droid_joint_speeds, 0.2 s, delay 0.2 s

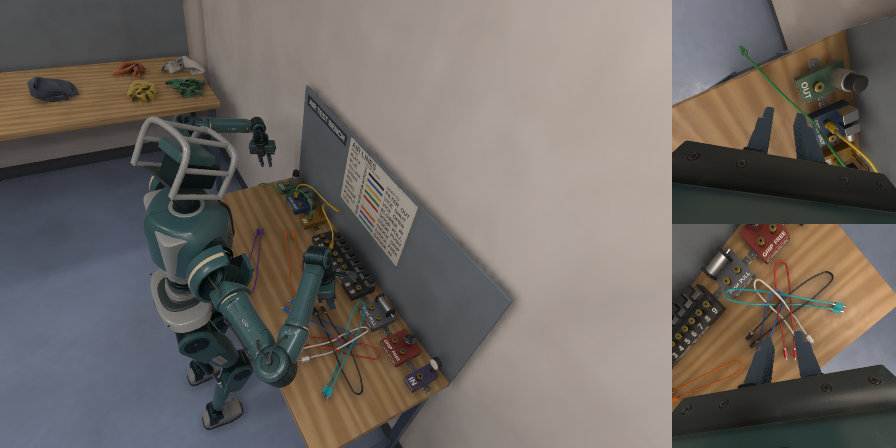R joints 135 89 -110 132 -90 103 -106, 336 -380 288, 26 -16 -95, -54 -84 0, 27. L joints 102 73 -108 84 -85 74 -115, 493 472 163, 18 -5 -98, 80 -58 17, 27. Torso joints 463. Base. Camera -137 -939 1344, 44 56 -70, 85 -50 13

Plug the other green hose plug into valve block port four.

[0.00, 0.00, 0.00, 0.00, 0.00, 0.00, 0.00, 0.76, -0.19, -0.08, -0.03, -0.50, 0.37, 0.02, 0.53, 0.76, 0.002, 0.000, 0.000, 0.00]
